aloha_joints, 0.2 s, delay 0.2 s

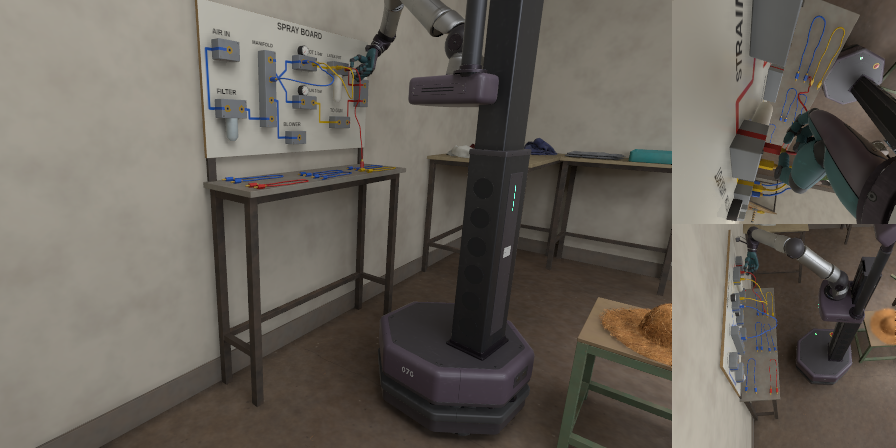R joints -2 49 -45 72 67 97 61, 617 -47 1195, 24 95 -21, -15 -18 -97, 6, tips 15 32 106, 18 62 107, 7 44 70, -10 40 61, -22 40 56. Torso joints 812. Base. Camera -670 1207 996, 71 -66 -25, -68 -74 2
[-0.035, 0.859, -0.792, 1.250, 1.178, 1.700, 1.071, 0.06, 0.015, 0.032, 0.106, 0.018, 0.062, 0.107, 0.007, 0.044, 0.070, -0.010, 0.040, 0.061, -0.022, 0.040, 0.056, 0.812, 0.000, 0.000, 0.000]

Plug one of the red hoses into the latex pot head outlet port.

[0.002, 0.860, -0.793, 1.232, 1.165, 1.726, 1.053, 0.15, 0.018, 0.026, 0.106, 0.017, 0.067, 0.108, 0.006, 0.044, 0.075, -0.010, 0.040, 0.065, -0.022, 0.040, 0.058, 0.812, 0.000, 0.000, 0.000]
